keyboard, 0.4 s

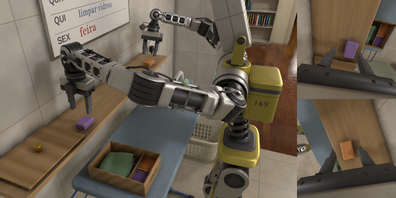R -5 466 1321, -18 94 -29, -85 0 53, 60. L -254 465 750, -3 100 1, 91 4 -40, 60. Base. Camera 1653, -1 50 87, 100 2 0

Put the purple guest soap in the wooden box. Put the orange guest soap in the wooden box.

R> a1 f22 s2 L> d7 f22 s13 e1 l2
